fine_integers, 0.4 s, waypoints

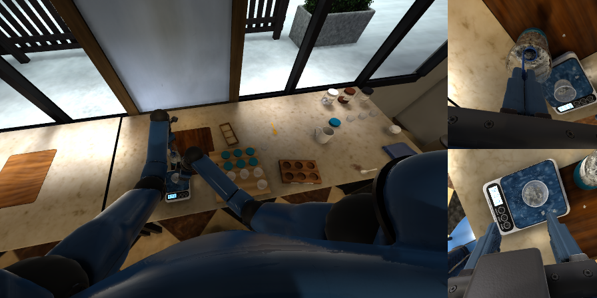R 461 139 159, 7 42 -91, 98 -18 0, 66. L 643 197 183, 5 12 -99, -74 -67 -12, 6. Base. Head -10 57. Camera 100 -13 922, 53 -10 -84, -18 -98 0
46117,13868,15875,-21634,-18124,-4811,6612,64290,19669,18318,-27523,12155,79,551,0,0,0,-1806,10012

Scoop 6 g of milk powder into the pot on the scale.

46058,13895,15902,-21631,-18128,-4814,6612,64266,19628,14505,-27307,12068,402,0,1,1,-2,-1806,10000
